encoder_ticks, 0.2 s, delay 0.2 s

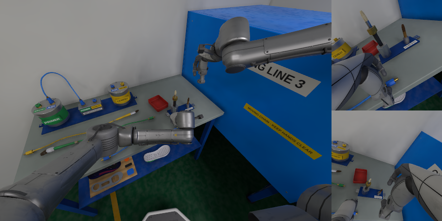R joints 107 78 -105 128 65 -52 87, 626 -220 331, 0 14 -99, 100 0 0, 27, tips 15 21 122, 17 81 123, 7 47 80, -11 43 71. L joints 60 6 -82 86 20 -91 115, 598 -156 20, 5 -13 -99, -95 -31 0, 20, tips 16 -25 122, 17 -76 123, 7 -47 80, -11 -44 71. Torso joints 761. Base. Camera 136 -13 642, 69 -9 -71, -13 -99 0
3269,2934,854,3502,2793,1453,3033,27,15,21,122,17,81,123,7,47,80,-11,43,71,2727,2114,1121,3027,2281,1015,3351,20,16,-25,122,17,-76,123,7,-47,80,-11,-44,71,761,0,0,2048

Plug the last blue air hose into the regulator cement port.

3268,2934,854,3502,2792,1453,3034,27,15,21,122,17,81,124,7,47,80,-11,43,72,2726,2102,1102,2994,2279,1043,3360,11,16,-32,122,18,-69,123,7,-47,80,-11,-44,71,762,0,0,2048
